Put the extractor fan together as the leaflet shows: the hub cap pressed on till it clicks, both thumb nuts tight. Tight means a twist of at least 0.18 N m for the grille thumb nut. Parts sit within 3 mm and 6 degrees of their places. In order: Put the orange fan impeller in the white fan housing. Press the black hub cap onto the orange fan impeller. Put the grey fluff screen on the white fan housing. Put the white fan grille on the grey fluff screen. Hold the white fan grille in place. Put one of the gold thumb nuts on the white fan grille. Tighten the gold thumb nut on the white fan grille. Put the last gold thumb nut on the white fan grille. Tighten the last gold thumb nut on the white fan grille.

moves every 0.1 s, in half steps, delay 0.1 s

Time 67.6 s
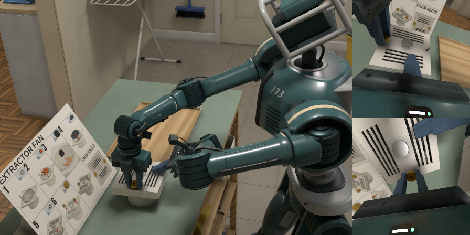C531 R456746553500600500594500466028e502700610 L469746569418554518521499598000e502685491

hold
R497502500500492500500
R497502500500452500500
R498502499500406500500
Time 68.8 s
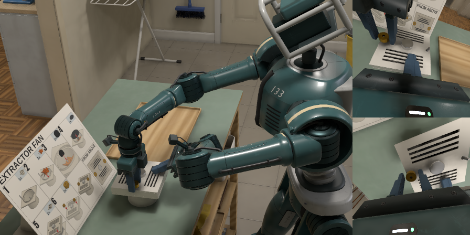C531 R456746553500600500523500597036e501695612 L469746569418554518521499598000e502685491

R497502500500380497500
R499502502498380499500
R497502500498380499500
R497502500500382500500e499498502
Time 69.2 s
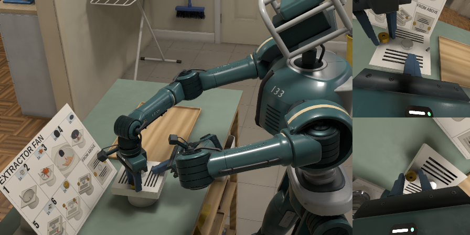C531 R456746553500600500438500578036e500693613 L469746569418554518521499598000e502685491

R498502499501380498500
R498504499500380497500
R497502500500382497500
R496502502500380497500
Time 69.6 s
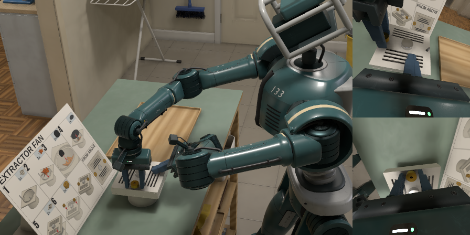C531 R456746552500600500400500501036e500692612 L469746569418554518521499598000e502685491

R497502500498380499500
R498502499498380499500
R497502500500380497500
R497502500501380498500
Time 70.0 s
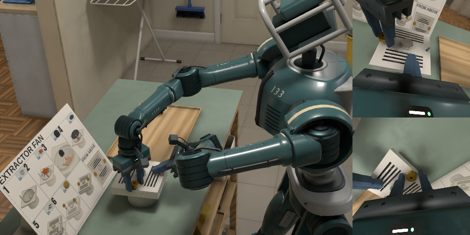C531 R456746553499600500436500423036e500690613 L469746569418554518521499598000e502685491

R498502499500382497500
R497502500500382497500
R497502500500382497500
R497502500498390499464
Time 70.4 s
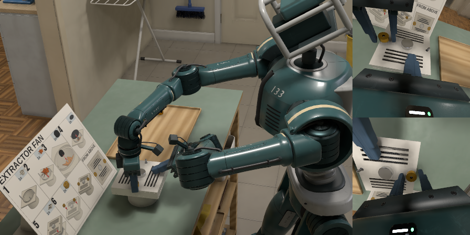C531 R456746553500600500520500402036e499688613 L469746569418554518521499598000e502685491

R497502500500430500500
R499502502500474500500
hold
R499502502500508500500
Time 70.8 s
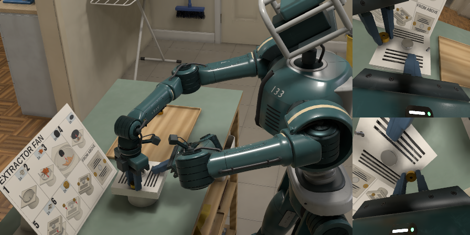C531 R456746552500600500567500426025e499687613 L469746569418554518521499598000e502685491

R499502502500550500500e500512497
R497502500500596500500
R497502500502618501500
R499502502502620501500
